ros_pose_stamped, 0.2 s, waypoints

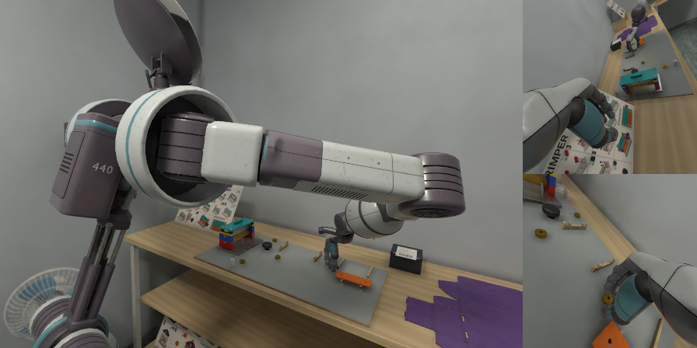R 734 -186 34, 0 0 -100, 77 64 0, 33, tips 22 31 153, 34 84 154, 9 85 154. L 575 564 285, 0 0 -100, -64 77 0, 20, tips 21 -38 153, 30 -79 155, 6 -78 154. Camera -242 -659 550, 73 67 -14, 68 -73 4
right_pose: {position: {x: 0.7342, y: -0.1860, z: 0.0337}, orientation: {x: 0.427, y: 0.904, z: 0.000, w: 0.001}}
right_gripper: {position: 0.0327}
right_thumb: {thumb_x: 0.0215, thumb_y: 0.0312, thumb_z: 0.1531}
right_index: {index_x: 0.0339, index_y: 0.0840, index_z: 0.1545}
right_middle: {middle_x: 0.0086, middle_y: 0.0848, middle_z: 0.1543}
left_pose: {position: {x: 0.5748, y: 0.5642, z: 0.2851}, orientation: {x: -0.338, y: 0.941, z: -0.001, w: 0.000}}
left_gripper: {position: 0.0203}
left_thumb: {thumb_x: 0.0214, thumb_y: -0.0379, thumb_z: 0.1528}
left_index: {index_x: 0.0301, index_y: -0.0789, index_z: 0.1549}
left_middle: {middle_x: 0.0059, middle_y: -0.0784, middle_z: 0.1543}

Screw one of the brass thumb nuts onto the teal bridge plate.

right_pose: {position: {x: 0.7344, y: -0.1860, z: 0.0282}, orientation: {x: 0.427, y: 0.904, z: 0.000, w: 0.001}}
right_thumb: {thumb_x: 0.0215, thumb_y: 0.0311, thumb_z: 0.1531}
right_index: {index_x: 0.0340, index_y: 0.0840, index_z: 0.1545}
right_middle: {middle_x: 0.0086, middle_y: 0.0848, middle_z: 0.1542}
left_pose: {position: {x: 0.5748, y: 0.5642, z: 0.2850}, orientation: {x: -0.337, y: 0.941, z: 0.000, w: 0.001}}
left_gripper: {position: 0.0207}
left_thumb: {thumb_x: 0.0215, thumb_y: -0.0382, thumb_z: 0.1528}
left_middle: {middle_x: 0.0059, middle_y: -0.0785, middle_z: 0.1542}
